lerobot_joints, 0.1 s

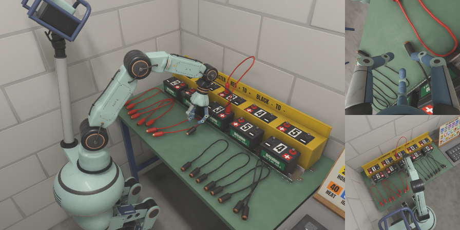R joints 17 24 80 -3 84 -18, 431 -156 104, -36 -1 -93, 93 3 -36, 43, tips 0 -30 146, 25 15 146, -25 15 147. Torso joints 126. Base. Camera -265 -962 949, 46 65 -61, 79 -61 -5
{"j1.pos": 16.8, "j2.pos": 24.2, "j3.pos": 80.0, "j4.pos": -2.9, "j5.pos": 84.4, "j6.pos": -17.8, "grip.pos": 30, "thumb_x.pos": 0.0, "thumb_y.pos": -29.5, "thumb_z.pos": 146.4, "index_x.pos": 25.3, "index_y.pos": 15.0, "index_z.pos": 146.3, "middle_x.pos": -25.3, "middle_y.pos": 14.6, "middle_z.pos": 146.6, "t1.pos": 126.4, "forward.pos": 0.0, "left.pos": 0.0, "turn_left.pos": 0.0}

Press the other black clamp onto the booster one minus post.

{"j1.pos": 17.5, "j2.pos": 26.1, "j3.pos": 79.2, "j4.pos": -0.5, "j5.pos": 84.5, "j6.pos": -11.6, "grip.pos": 30, "thumb_x.pos": 0.0, "thumb_y.pos": -29.3, "thumb_z.pos": 146.6, "index_x.pos": 25.6, "index_y.pos": 15.1, "index_z.pos": 146.4, "middle_x.pos": -24.9, "middle_y.pos": 14.4, "middle_z.pos": 146.0, "t1.pos": 126.3, "forward.pos": -0.2, "left.pos": -0.1, "turn_left.pos": 0.0}
